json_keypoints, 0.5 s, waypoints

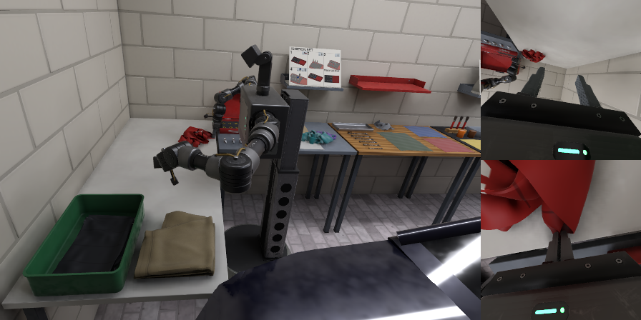R 258 -553 815, 17 0 -98, 0 -100 0, 3. L 493 237 1017, 16 -83 -53, 98 18 0, 60. Base. Camera 342 1350 1626, -14 -88 -46, -99 12 7
{"right": {"points": [237.0, -553.1, 933.1, 257.9, -541.5, 814.9, 258.0, -564.1, 814.9]}, "left": {"points": [474.6, 337.1, 1080.7, 532.7, 244.2, 1017.5, 453.8, 229.7, 1017.2]}, "base": [0.0, 0.0, 0.000]}

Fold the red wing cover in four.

{"right": {"points": [243.3, -556.4, 962.5, 269.8, -546.7, 845.5, 269.9, -566.7, 845.5]}, "left": {"points": [475.0, 336.5, 1080.7, 533.1, 243.6, 1017.4, 454.2, 229.1, 1017.1]}}
